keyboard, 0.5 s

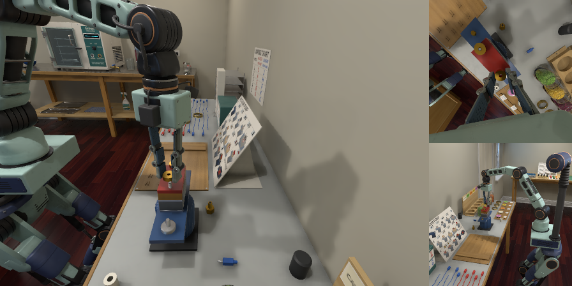R -96 272 372, 0 100 -1, 93 0 -38, 29. Base. Camera 514, 2 47 88, 100 -3 0

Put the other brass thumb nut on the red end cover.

> f11 x8
